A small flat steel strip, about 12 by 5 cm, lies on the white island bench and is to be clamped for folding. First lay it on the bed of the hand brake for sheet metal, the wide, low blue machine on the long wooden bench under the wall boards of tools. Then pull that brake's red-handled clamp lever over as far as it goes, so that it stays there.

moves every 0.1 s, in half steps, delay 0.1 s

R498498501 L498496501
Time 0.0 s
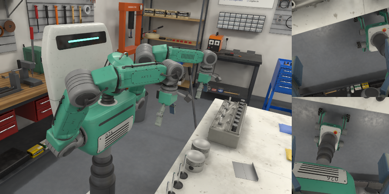C523 R534613457500600500449500414116e457570422 L592617544500600500449500414116e506566540

Le505496510
Le505490526
Le503486538
hold
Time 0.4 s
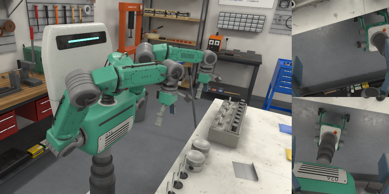C523 R534614457500600500449500414116e457570423 L592617544500600500449500414116e506564545

R496496499 L498498499
hold
hold
hold
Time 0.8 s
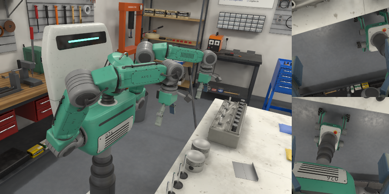C523 R534613457500600500449500414116e457570423 L592617544500600500449500414116e506564546

L496496501
B502500495
B509501481
R498498499 B519502463
B527502448
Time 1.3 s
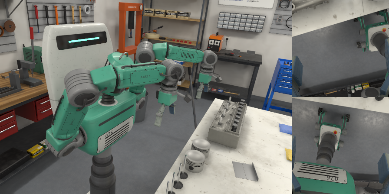C523 R533613454500600500447500416116e455570421 L594617539500600500446500416116e511564542

B529501442
B527501446
B520501460
B511501479
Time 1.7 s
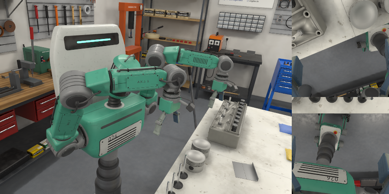C523 R533614435500600500433500425116e450570417 L607617508500600500433500425116e523564528

hold
hold
hold
hold
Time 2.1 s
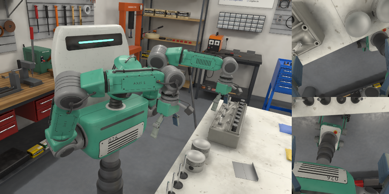C523 R532613435500600500433500426116e450570417 L607617507500600500433500426116e524564527

hold
hold
hold
R491498495 L508506494500506500460
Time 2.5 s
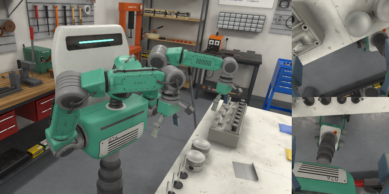C523 R532613434500600500433500426116e450570417 L607617507500600500433500426116e524564527

R484498485 L521518485500516500460
R473498471 L541538473500528500460
R464498460 L559552463500538500500
R455496454 L569564458500546500500
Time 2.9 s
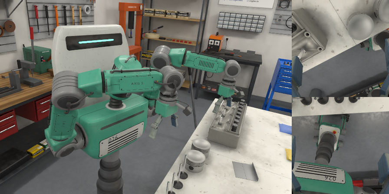C523 R529614430500600500433500426116e445570413 L613623503500600500423500436115e534565526

R454496451e458508465 L574566455499550498460
R451496452e458510465 L574566455499550498461
R451498452e460512467 L574566455499550498500
R452498450 L574568455499548498500
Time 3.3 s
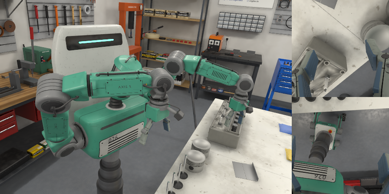C523 R518613419500600500433500426116e435571407 L631639493500600501404500471072e552572524

R454498451 L574570455498548499500
R455496455 L569572458498542499500
R458496458 L566576461499538498500e579572471
R467496470 L561578464499534498500
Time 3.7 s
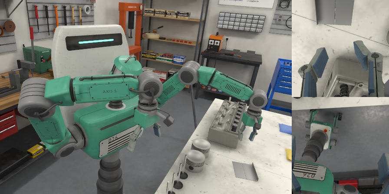C523 R510613409500600500433500426116e426574402 L646654484499600500400499501045e570584520

R477498479 L556574466499530498500
R488498490 L543556475499522498500
L527534485499514498500
L510512493499508498500
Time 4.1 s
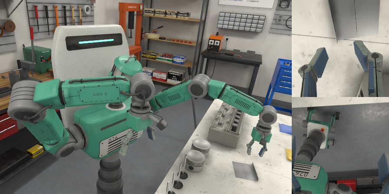C523 R507614406500600500433500426116e423574401 L655667478500600500402500518045e580596517

L501502498
hold
L498496501500500500500
L498496501
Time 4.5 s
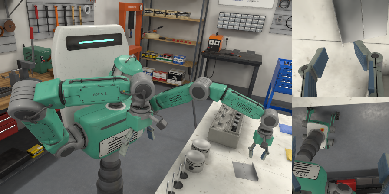C523 R507613406500600500433500426116e423574401 L655668478500600500402500519045e581597517

hold
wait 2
R498496501 L496494501
R495494503 L495492503
hold
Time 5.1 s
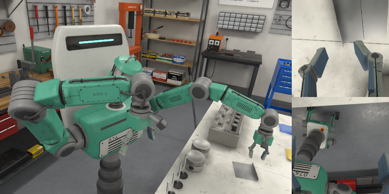C523 R507613406500600500433500426116e423574401 L655667478500600500402500519045e581597517

hold
L498498501
hold
L496500499
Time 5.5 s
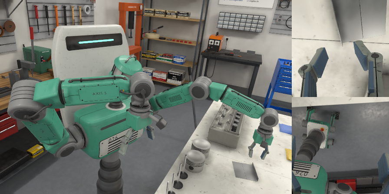C523 R507613406500600500433500426116e423574401 L655667478500600500402500519045e580597517

L495508490
L492520477
L490532462
L490538455
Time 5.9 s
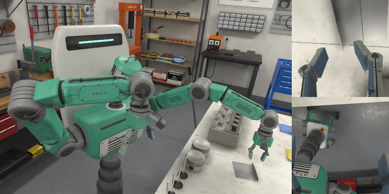C523 R507613407500600500433500426116e423574401 L654670474500600500402500519045e581600514

L489538466
L493534481
L494530492
L497528495
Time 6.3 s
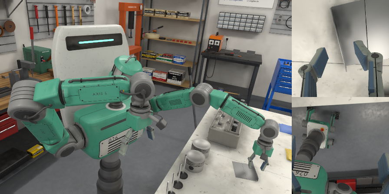C523 R507613406500600500433500426116e423574401 L653679468500600500402500519045e582604510

L497520497
L498510499
L498502501
hold
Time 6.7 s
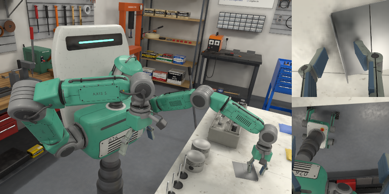C523 R506613406500600500433500426116e423574401 L653683467500600500402500519045e582606510

L498498501500500500460
L498498501500500500460
L498498501500500500460
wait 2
L499498502500500500464
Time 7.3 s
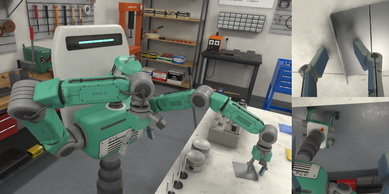C523 R506613406500600500433500426116e423574401 L653683467500600500402500519025e582606510

hold
hold
hold
hold
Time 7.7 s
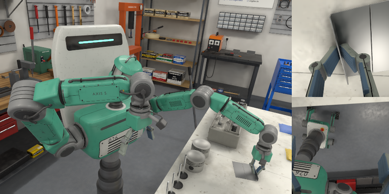C523 R506613406500600500433500426116e423574401 L653683467500600500402500519003e582606510

hold
hold
hold
L499498504
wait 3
L498486501
L498472501
L498448501
L497432503
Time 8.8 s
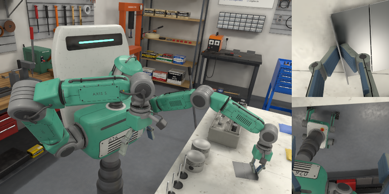C523 R507613406500600500433500426116e423574401 L653678467500600500402500519003e582605510

L495420503500496500500
L491422502500492500500
L477428500498480499500
L465438498496466499500e467466492
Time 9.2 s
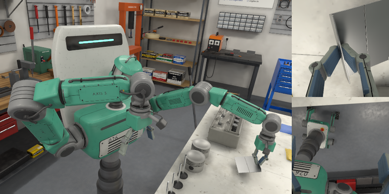C523 R507613406500600500433500426116e423574401 L652664467500600500401500512003e579599512

L452444494496452499500
L445450494496444499500
L443454494496440501500
L445454494496440501500
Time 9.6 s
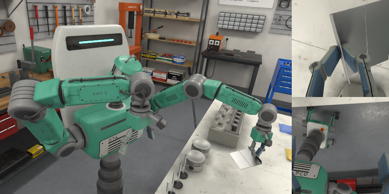C523 R506613406500600500433500426116e423574401 L641654466502600496403501475003e567589511

L445452494496440501500
L445452494496440499500
L443454496496440499500
L443454496496440501500
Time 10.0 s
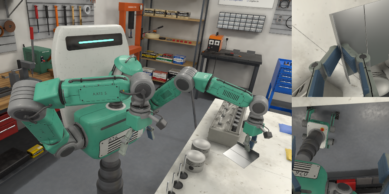C523 R506613406500600500433500426116e423574401 L630645464505600495423500437003e553581509

L439458495496440501500e452472507
L437464494494440500500e457466525
L429470494493442502500e459464534
L423476494491442504500e456466535
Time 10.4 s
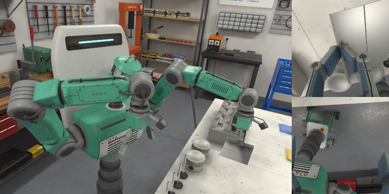C523 R506613406500600500433500426116e423574401 L619639463508599493451498413003e542574513

L419478493491440504500e454468535
L417480492490440505500e456470535
L417480492490440505500e456474535
L419480493491442504500e458476536
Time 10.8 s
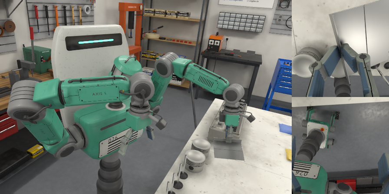C523 R506613406500600500433500426116e423574401 L603635461509599490491491401003e531567520

L419480493491440504500e458480536
L421480493489442503500e459482534
L431484494491450504500e488482542
L443486496493458504500e541480566
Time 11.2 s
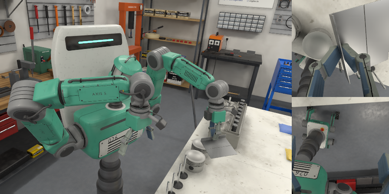C523 R506613406500600500433500426116e423574401 L586632459512598487532484407003e523563529

L451486496493460504500e568484574
L445484496493456504500e564490565
L435482495491452504500e547496547
L440482497491458502500e529498529
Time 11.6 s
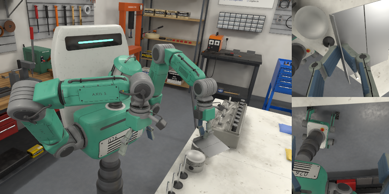C523 R507613406500600500433500426116e423574401 L573629457514598486562480424003e534560542

L457488498493470502500e516500515
L477492500498484501500e512502503
hold
hold
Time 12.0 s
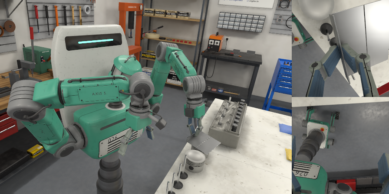C523 R506613406500600500433500426116e423574401 L567628456516598486572479434003e535560545

hold
hold
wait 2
L501498504498498499500
hold
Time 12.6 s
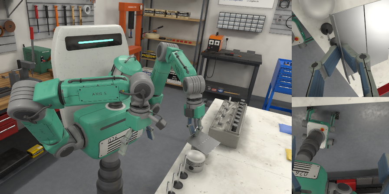C523 R506613406500600500433500426116e423574401 L567628456515598486572479434003e535560545

hold
hold
B500502502
B499508510
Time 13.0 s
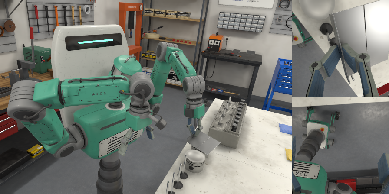C523 R506613406500600500433500426116e423574401 L567628456516598486573479435003e535560545

L501496504 B498517523
B496528538
B494539552
B492547562
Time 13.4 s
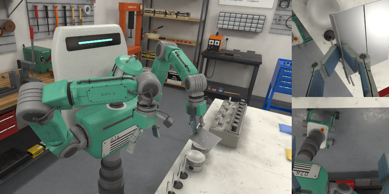C523 R521613418500600501440501420116e441574407 L577628474517598488579479442003e538560561

B491552570
B491555575
B490557579
B490556578
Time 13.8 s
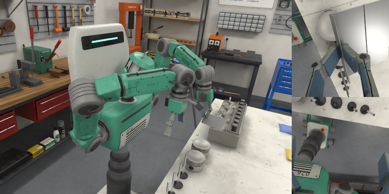C523 R549613449500600500456500410116e475574423 L593628514519598490588479458003e537560595

B490553575
B491549569
B492543560
B494536549
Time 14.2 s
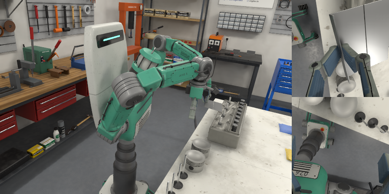C523 R571613486500600500475500403116e502574443 L601628559520598494595479477003e529560624

B496526536
B498515521
B500507510
B502508511
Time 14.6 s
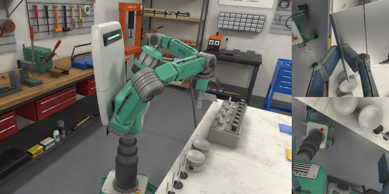C523 R578613504500600499485499401116e511575452 L601628580521598496597479486003e525560634

B505517523
B507529538
B509541551
B511551561
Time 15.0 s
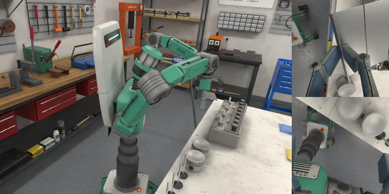C523 R587614518500600501494501400116e527574466 L603628596521598500598479495003e522560648

B512556570
B512558576
B512559579
B512558578
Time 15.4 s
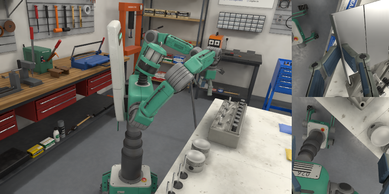C523 R602613569500600499515499401116e555574500 L602628647521598502597479516003e512560678

B511555574
B510550568
B509544559
B507536548
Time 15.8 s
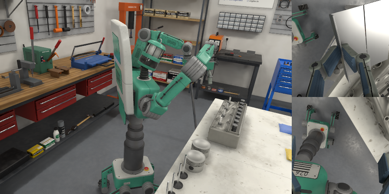C523 R607613607500600500533500405116e574574534 L592628684520598507592479533003e498560700

B506526534
B504515520
B503506510
B506505512
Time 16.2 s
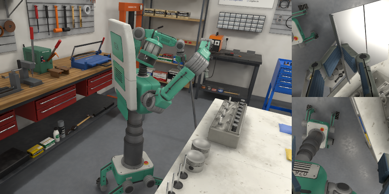C523 R607613627500600499541499409116e579575546 L585628703519598508589479541003e492560707

B513511524
B521520539
B528529552
B533535563
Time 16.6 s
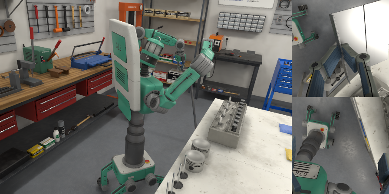C523 R612613639499600501548501412116e591574566 L584627712518598511585479547003e488560716

B537538571
B539539576
B540540578
B539539577
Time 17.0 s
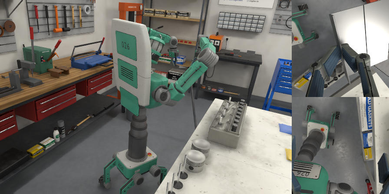C523 R611613692500600500567500426116e609574610 L567628758516598514572479566003e476560735

B536536573
B533532566
B528528556
B523522544
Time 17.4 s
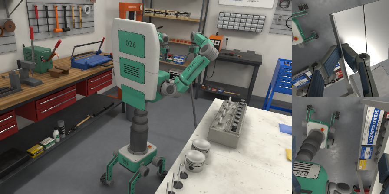C523 R605613732500600499580500440116e618574649 L549628788513598517558479579003e464560747

B515515530
B508507516
B505502509
B511501515
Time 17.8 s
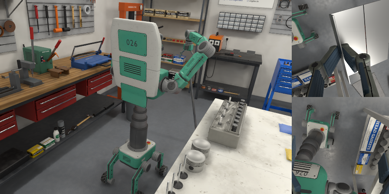C523 R600613744500600499584499445116e620574662 L541628796512598517553479582003e460560750

B520503528
B531506543
B539508555
B547510565
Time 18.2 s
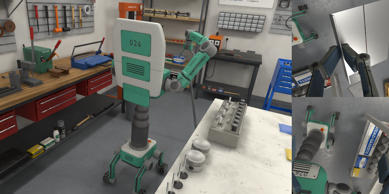C523 R600613764499600500589501455116e626574686 L535628809509598519544479587003e458560755

B552511572
B555511577
B555511579
B553510577
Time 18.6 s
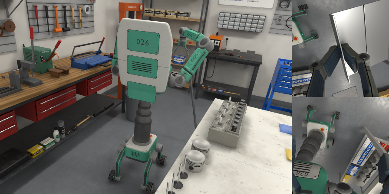C523 R589613799500600500596500472116e631574733 L518628832506598520527479594003e451560765

B550510572
B545509565
B539507555
B530505543
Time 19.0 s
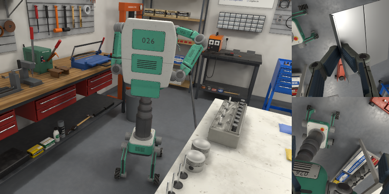C523 R571613836500600499600500494116e627574774 L494628852502598521506479598003e444560771

B521503530
B511502516
B506499509
B509496515
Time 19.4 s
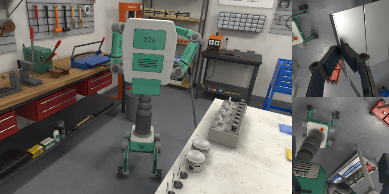C523 R564613845500600500600500499116e625574787 L487628857500598521500479598003e442560773

B519493529
B530490543
B538488555
B545486565
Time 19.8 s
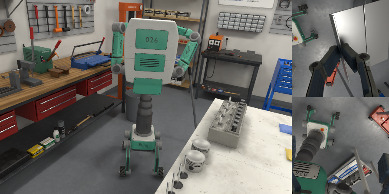C523 R558613857500600500600500509116e623574810 L480628862498598521491479597003e444560776

B550485573
B553484577
B554484578
B553484576
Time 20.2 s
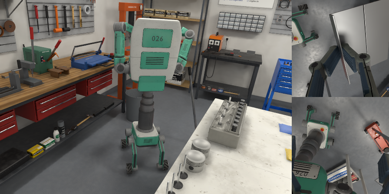C523 R537613889500600500595500532116e612574853 L460628875493598520468479592003e444560782

B549485572
B543487565
B537489554
B529491542
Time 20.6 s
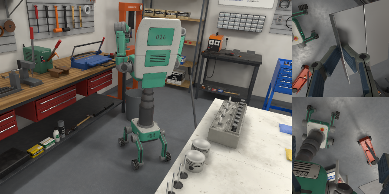C523 R515613909500600500587500549116e595574888 L441628881490598518451479585003e444560786

B519494528
B509497514
B505497509
B508493516
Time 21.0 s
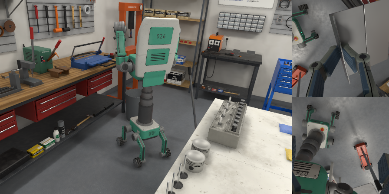C523 R507613914500600500584500554116e589574898 L436628882489598518447479582003e443560787

B515487530
B524481544
B531476556
B537473566
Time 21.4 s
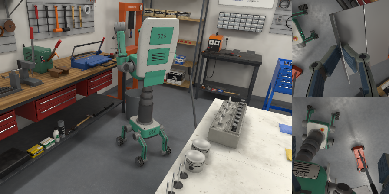C523 R497613921500600500579500562116e579574917 L429628882487598517439479576003e447560791

B540472573
B543471577
B543471579
B543471577
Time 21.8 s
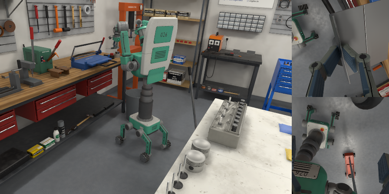C523 R474613935500600500564500577116e553574948 L416628883484598513425479562003e451560796

B540473572
B536475565
B530479555
B523483543
